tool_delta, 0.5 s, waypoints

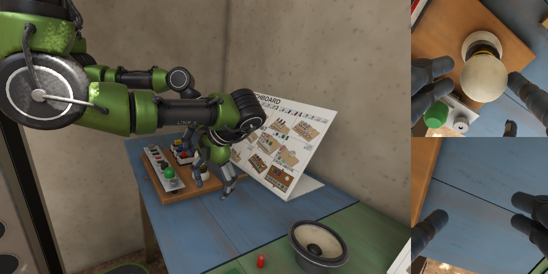R 27 335 484, -1 100 0, 84 1 -55, 60, tips 0 -39 145, 12 38 147, -12 38 147. L -8 301 622, 0 100 0, 88 0 -48, 49, tips 0 34 146, 12 -32 146, -12 -32 146. Base. Camera 1226, 1 36 93, 100 -3 0

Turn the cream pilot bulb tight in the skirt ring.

R500500500500500500501t500500500i500500500m500500500 L478456500500500500488t500499499i500500500m500501500 B500500500
